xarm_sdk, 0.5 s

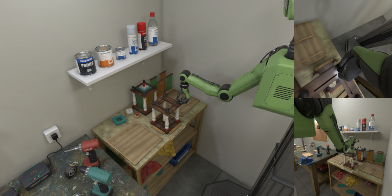R 590 -180 238, 56 16 -82, -79 -22 -58, 20, tips 15 28 124, 24 60 125, 6 66 125, -10 41 62. Base. Camera 141 854 1067, 48 -66 -58, -83 -56 -5
arm.set_servo_cartesian([590.2, -179.9, 237.9, -144.7, 0.2, -74.4])
arm.set_gripper_position(175)
arm.move_thumb(15.0, 28.5, 123.6)
arm.move_index(24.2, 60.1, 124.5)
arm.move_middle(6.3, 66.3, 124.6)
arm.move_ring(-9.9, 40.6, 61.6)
base.move(0.0, 0.0, 0.0)

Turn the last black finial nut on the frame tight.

arm.set_servo_cartesian([590.4, -176.5, 235.7, -144.8, 0.4, -73.9])
arm.set_gripper_position(314)
arm.move_thumb(14.8, 19.0, 123.9)
arm.move_index(24.4, 72.7, 124.7)
arm.move_middle(6.3, 75.0, 124.7)
arm.move_ring(-9.9, 40.6, 61.7)
base.move(0.1, 0.0, 0.0)
